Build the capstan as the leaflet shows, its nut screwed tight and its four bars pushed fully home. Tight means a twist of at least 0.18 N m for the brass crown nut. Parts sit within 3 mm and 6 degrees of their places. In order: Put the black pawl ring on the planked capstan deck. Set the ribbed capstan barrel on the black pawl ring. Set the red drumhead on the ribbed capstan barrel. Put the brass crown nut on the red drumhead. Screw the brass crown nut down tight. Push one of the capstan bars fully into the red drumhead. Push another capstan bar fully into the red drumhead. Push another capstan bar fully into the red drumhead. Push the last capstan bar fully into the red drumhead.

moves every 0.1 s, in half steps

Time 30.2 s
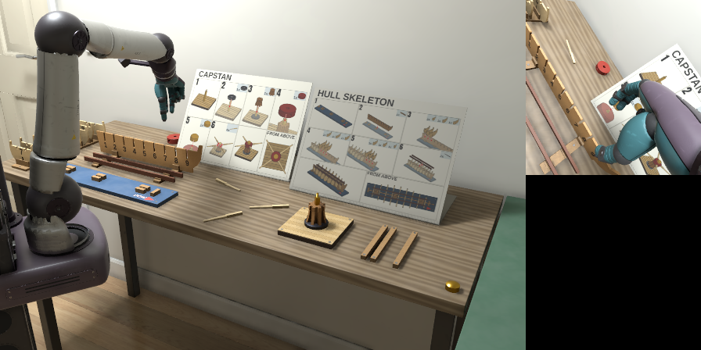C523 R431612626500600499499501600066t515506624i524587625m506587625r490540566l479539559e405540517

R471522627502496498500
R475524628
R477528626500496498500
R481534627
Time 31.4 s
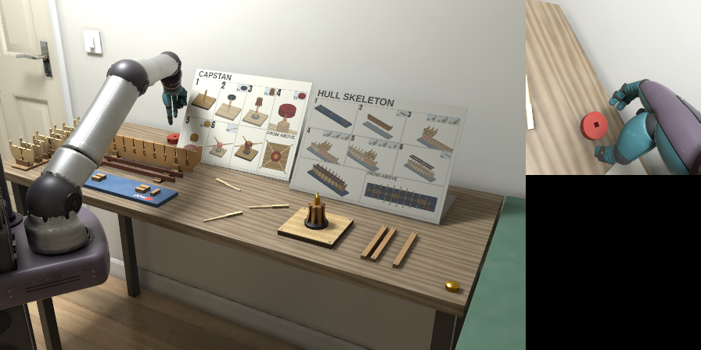C523 R423637688500600499494501600066t515506624i524587625m506587625r490540566l479539559e419577573

R504562525
R503530509500498500500
hold
hold
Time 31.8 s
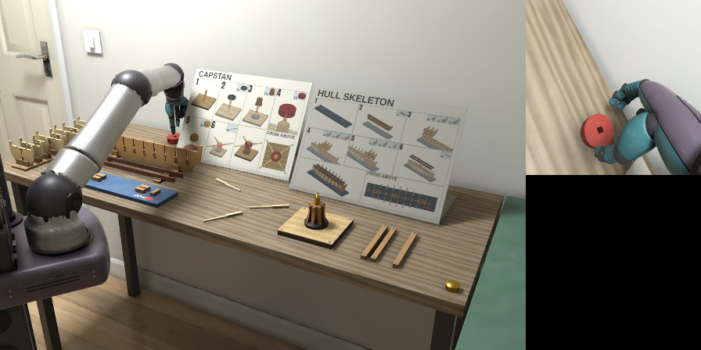C523 R424645692500600499493501600066t515506624i524587625m506587625r490540566l479539559e419583577

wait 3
R501498496
R501498494
hold
hold
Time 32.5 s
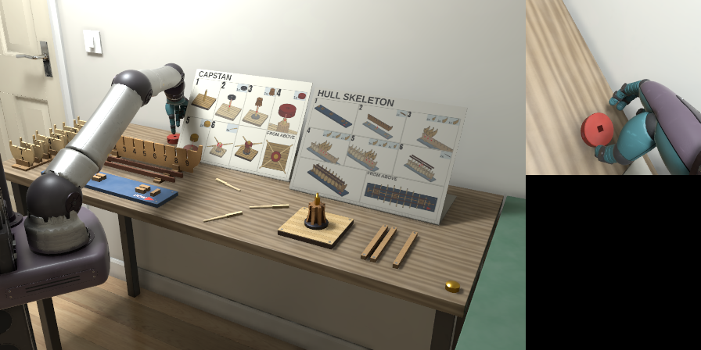C523 R424645691500600499493501600066t515506624i524587625m506587625r490540566l479539559e420582577

hold
R501520496
R501542496
R501554496
R500546498
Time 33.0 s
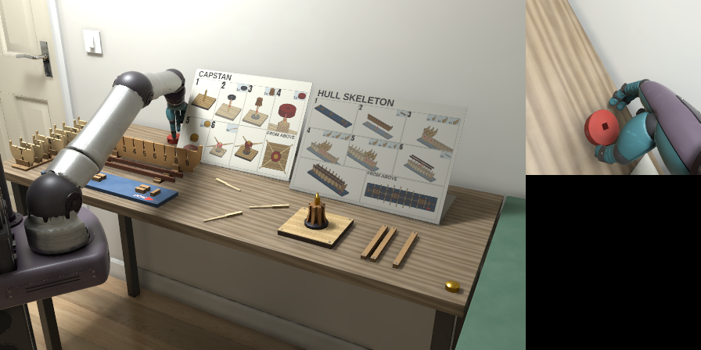C523 R425651691500600499493501600066t515506624i524587625m506587625r490540566l479539559e420584577

R499528496
hold
hold
hold
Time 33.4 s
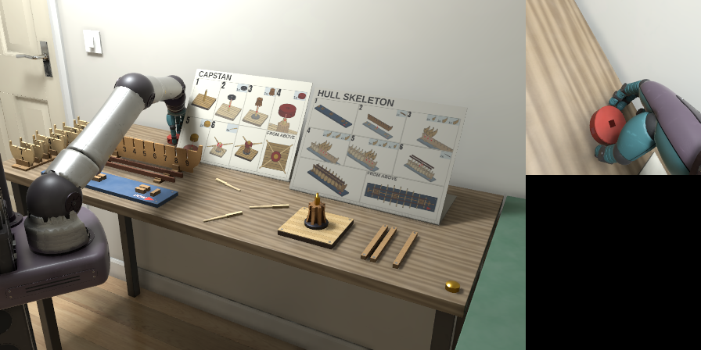C523 R425654691500600499493501600066t515506624i524587625m506587625r490540566l479539559e421584578

hold
Rt500506500i500495500m500495500
hold
Rt500505500i500495500m500495500
Rt500505500i500495500m500495500
Ri500495500m500495500
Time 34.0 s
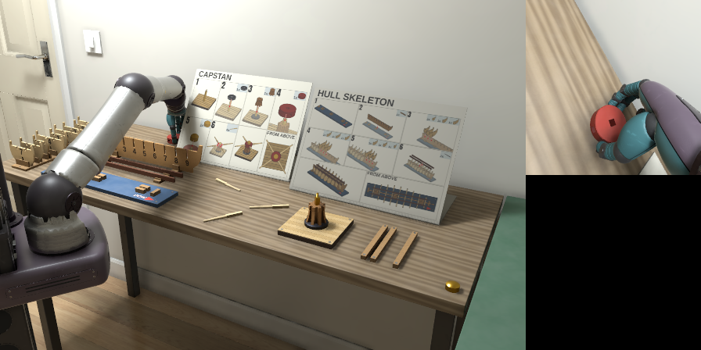C523 R424654691500600499493501600054t515512624i524581625m506581626r490540566l479539559e421584578

Rt500499500i499500500m500498500
Rt500507500i500498500m500498499
Rt501514499i500495500m500495499r500500497l500500498
Rt501519498i500492499m500493498
Ri499491499m500492498r500500497l501500497
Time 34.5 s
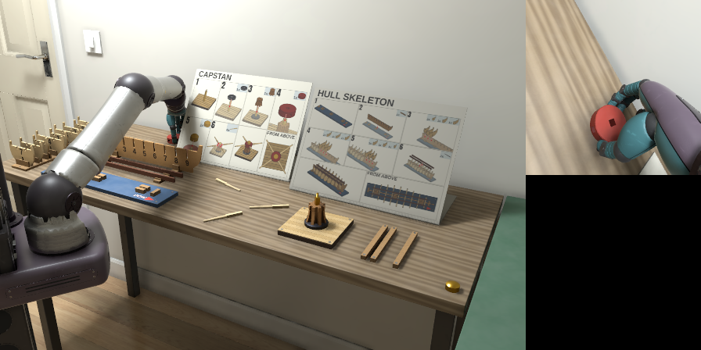C523 R424654691500600499493501600052t515513624i524580626m506580625r491540563l479539557e421584578

R498486498t501518498i499490499m500490498r500500497
R500468498t501518497l501501498
R498436498502498500500r500500497l500500498
R499404496502496500500
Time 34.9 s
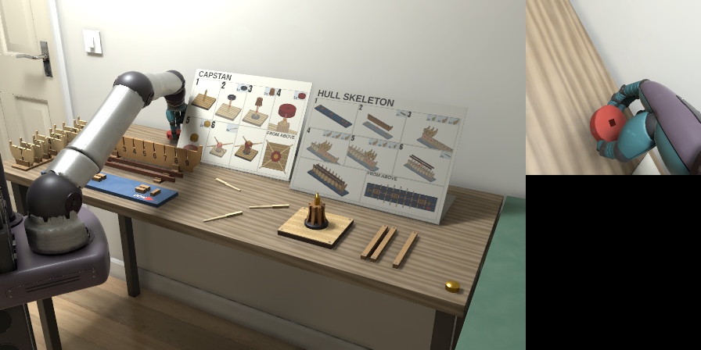C523 R424650691500600499492501600051t515513624i524580626m506579625r491540560l479540555e420583577

R499382482502490500500r500500497l500500498
R500376458500482500500
R504384432500476500500
R508396408498474500500r499501499l500501498
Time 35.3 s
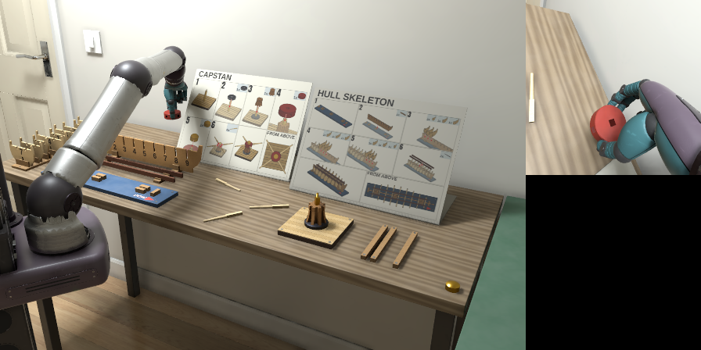C523 R425628684500600500482500598051t515513624i524580626m506579625r491540558l479540553e421575571

R512412393498474500500
R514426383498474500500
R521440376500472500500r500502499l500501499
R525450372500472500500
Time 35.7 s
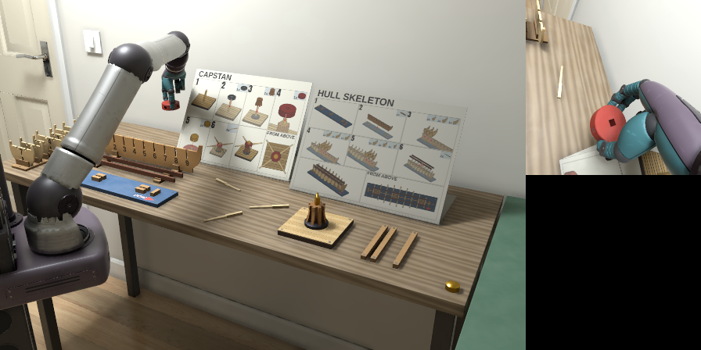C523 R428616665501600500467500594051t515513624i524580626m506579625r490542557l478541551e426562554

R530460369498472502500
R534468368498474502500
R538478366498474502500e521468400
R544484367498474500500
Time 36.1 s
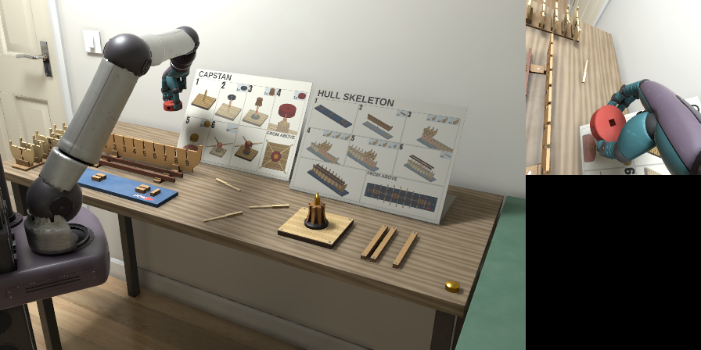C523 R434611642500600500452500588051t515513624i524580626m506579625r490542556l478542551e429554536

R548492368498472500500
R552498370498472500500
R556506371498472502500
R560512373498474502500
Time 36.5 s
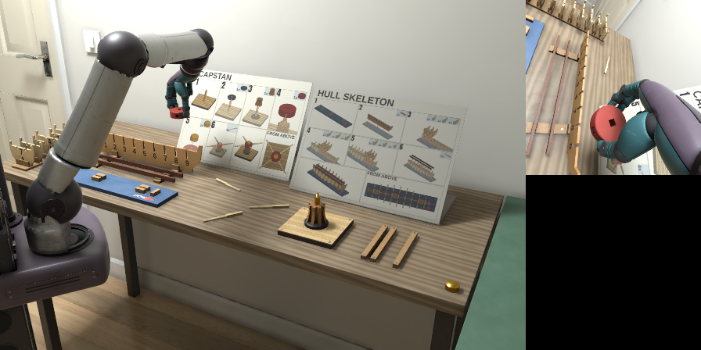C523 R443610621501600500439501579051t515513624i524580626m506579625r490542556l478542551e431550521

R564518374500474502500
R567522379500474502500
R571528381498472502500
R572534385498472500500
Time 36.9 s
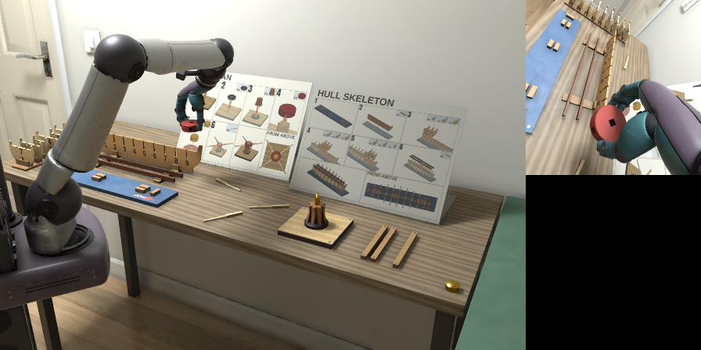C523 R454614600501600500427501568051t515513624i524580626m506579625r490542556l478542551e432550510

R576540388498472500500
R577546390498474500500
R578550401498474502500
R574554412498474500500
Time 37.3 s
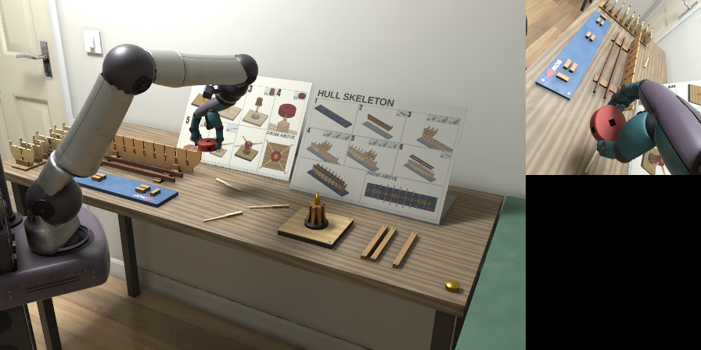C523 R467622583501600499417501556051t515513624i524580626m506579625r490542556l478542551e438554503

R558546436500478500500
R534528461
hold
R501502496498498500500
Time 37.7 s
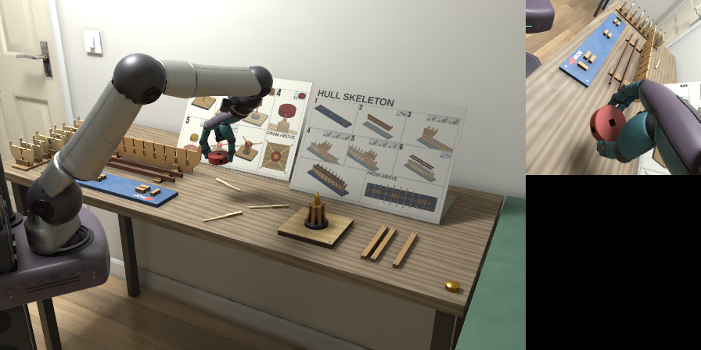C523 R473627576501600500413501549051t515513624i524580626m506579625r490542556l478542551e443558500

hold
hold
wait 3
R496498499
hold
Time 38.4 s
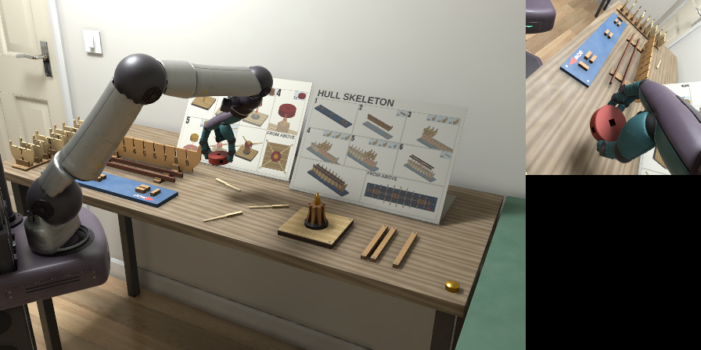C523 R473627576501600499413501549051t515513624i524580626m506579625r490542556l478542551e443558501

hold
hold
B500499500
B503494500
B508485500
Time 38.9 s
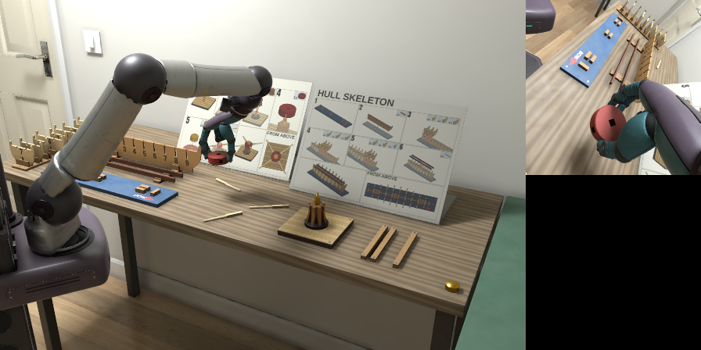C523 R473627576501600499413502549051t515513624i524580626m506579625r490542556l478542551e444558500

B514474500
B519464500
B524455500
R500498498 B528448500
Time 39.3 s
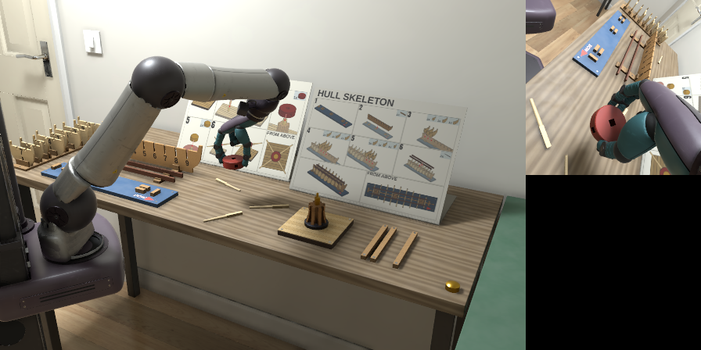C523 R486627567501600499413502549051t515513624i524580626m506579625r490542556l478542551e456558491

B531443500
B532440500
B532439500
B531440500
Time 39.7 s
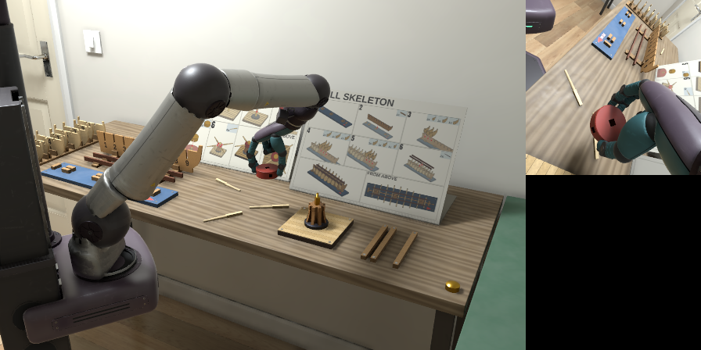C523 R509627550501600499413501549051t515513624i524580626m506579625r490542556l478542551e479558475

B530444500
B528449500
B524456500
B519464500
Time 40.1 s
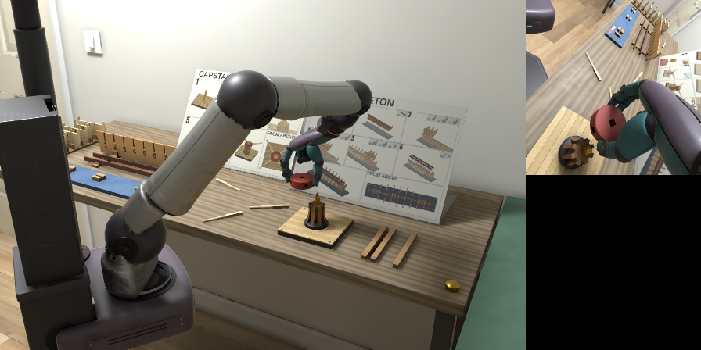C523 R528627536501600499413501549051t515513624i524580626m506579625r490542556l478542551e498558460

B514474500
B508484500
hold
hold
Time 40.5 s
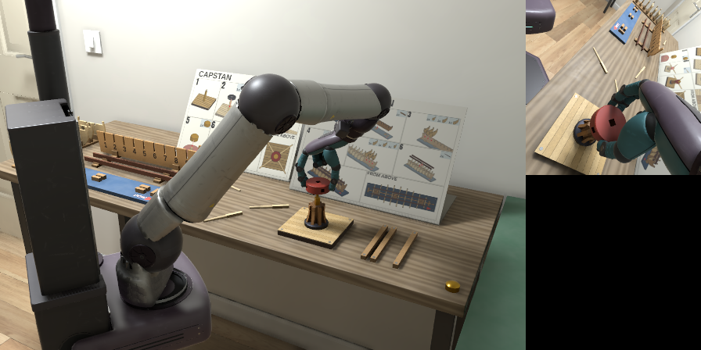C523 R535627530501600499413501549051t515513624i524580626m506579625r490542556l478542551e505558455

hold
hold
hold
hold
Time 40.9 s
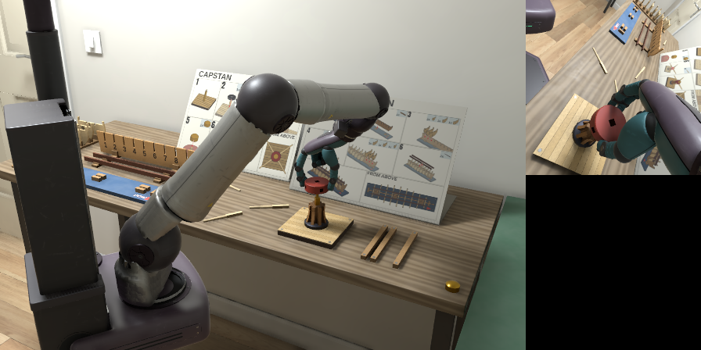C523 R535627531501600499413501549051t515513624i524580626m506579625r490542556l478542551e505558455

hold
R500512500500500502500
R502524500
R504530501
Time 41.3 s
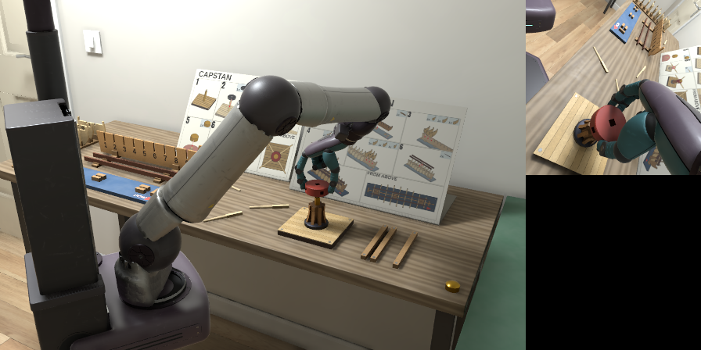C523 R535630531500600498413501549051t515513624i524580626m506579625r490542556l478542551e506559455

R502528500500500502500
R500528498500496500500
R498528498500490500500
R498526498500488500500
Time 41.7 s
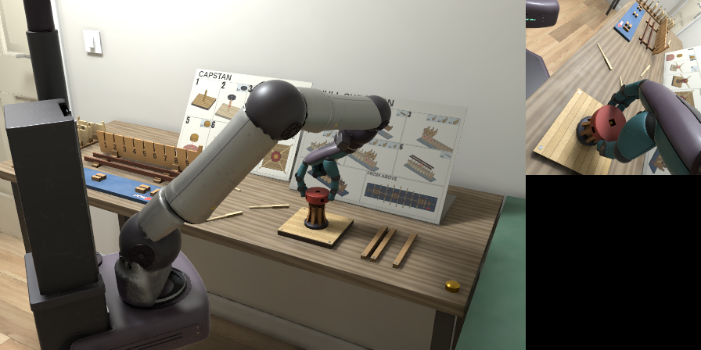C523 R535635531500600498411500546051t515514624i524580626m506580625r490542556l478542551e508561456

R498524498
R498516498500496500500
hold
hold
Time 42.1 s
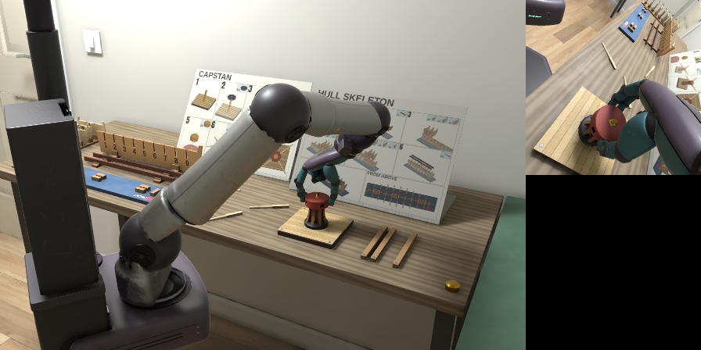C523 R535637531499600498410500544051t515514624i524580626m506580625r490542556l478542551e510562457

hold
R500498498t502514498i499492499m500493499
R500496498t501505500i500497500m500498500
Rt500499500i500501500m500501500
Rt500497500i500503500m500503500
Rt500495500i500505500m500505500
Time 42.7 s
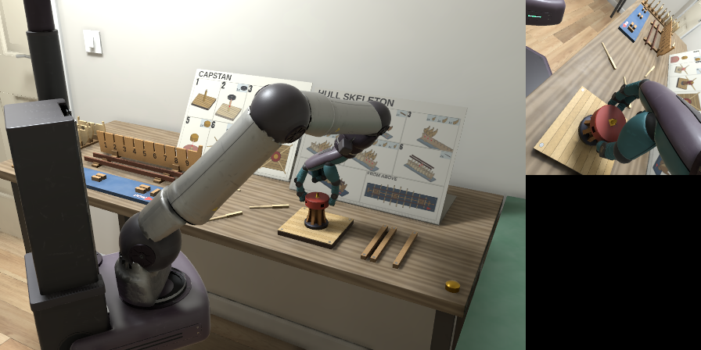C523 R535637531499600498410500544057t515511624i524583626m506583626r490542556l478542551e510562457

Rt500494500i500506500m500506500r500500503l500499504
Rt500496500i500503500m500503500r500499504l500499503
R498494498t500499500r500498507l501498505
R499464494500502500500l500500503
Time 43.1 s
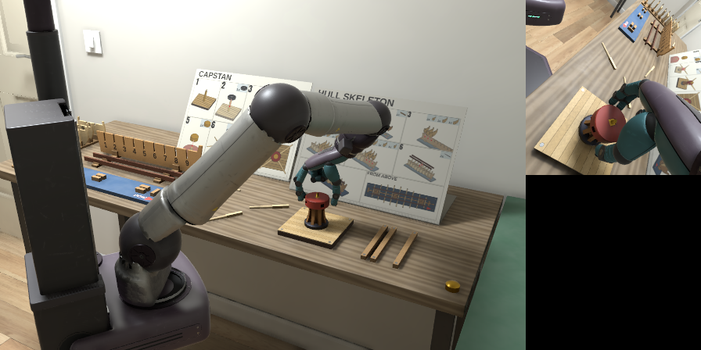C523 R535637531499600498410500544065t515507624i524587626m506587626r490540562l479540555e510562457

R502436484500508500500r500499505l500500503
R517428452500520500500r500500502l500500502
R537448417500530500500r500500502
R557476391500536500500l500500501
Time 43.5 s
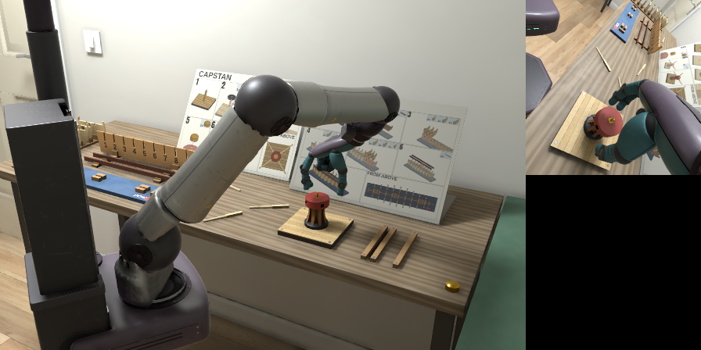C523 R539626522499600498416500554065t515507624i524587626m506587626r490540566l478540558e504558452

R568500383500538500500l500500501
R578516386502538500500
R583524391500538500500l501499501
R588530398500538498500
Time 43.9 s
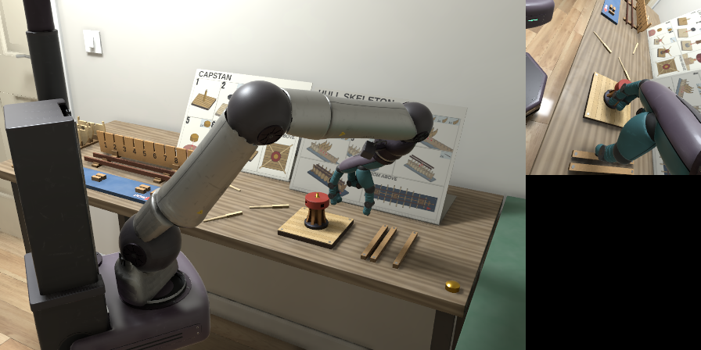C523 R553629503499600499430500572065t515507624i524587626m506587626r490540566l479539559e502558443

R594532403500538498500
R597534407500538498500
R600536412500536500500
R604536417500536498500
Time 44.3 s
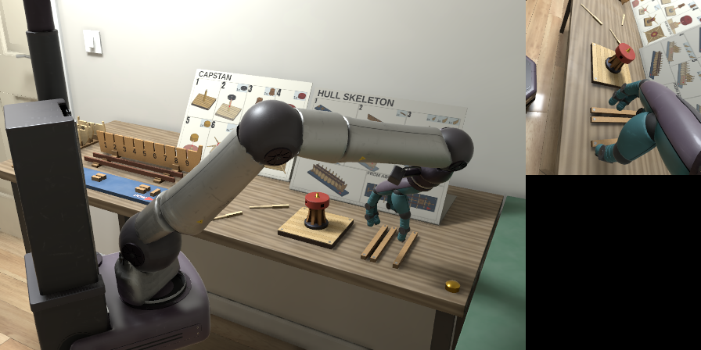C523 R570635487499600500448500586065t515507624i524587626m506587626r490540566l479539559e506564437

R607536421500538498500
R608536425500538498500
R607538431500538498500
R600542442500536498500
